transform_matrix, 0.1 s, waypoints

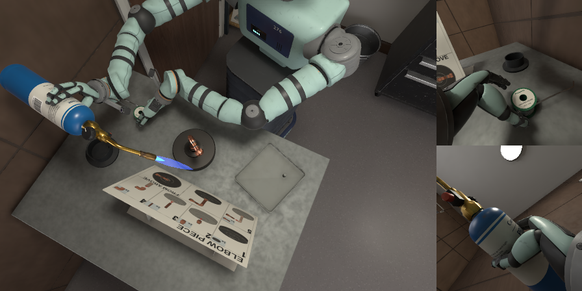R 734 -145 412, 94 26 20, -20 -5 98, 64, tips 13 3 104, 18 82 106, 4 77 106. L 551 -198 54, 16 -50 -85, -96 -29 -1, 76, tips 12 5 104, 17 -84 106, 4 -83 106. Base. Camera 689 314 979, -23 -22 -95, -68 74 -1
right matrix: -0.262 -0.198 0.945 0.734 0.965 -0.053 0.257 -0.145 -0.001 0.979 0.204 0.412; gripper: 0.064; thumb: 0.013 0.003 0.104; index: 0.018 0.082 0.106; middle: 0.004 0.077 0.106
left matrix: 0.246 -0.956 0.158 0.551 -0.814 -0.293 -0.502 -0.198 0.526 -0.005 -0.850 0.054; gripper: 0.076; thumb: 0.012 0.005 0.104; index: 0.017 -0.084 0.106; middle: 0.004 -0.083 0.106
base: 0.000 0.000 0.000

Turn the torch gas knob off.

right matrix: -0.262 -0.196 0.945 0.733 0.965 -0.048 0.258 -0.145 -0.005 0.979 0.202 0.414; gripper: 0.050; thumb: 0.016 0.048 0.094; index: 0.018 0.066 0.108; middle: 0.005 0.062 0.104
left matrix: 0.245 -0.957 0.158 0.540 -0.814 -0.292 -0.503 -0.185 0.527 -0.005 -0.850 0.068; middle: 0.004 -0.084 0.105
base: 0.001 0.000 -0.001
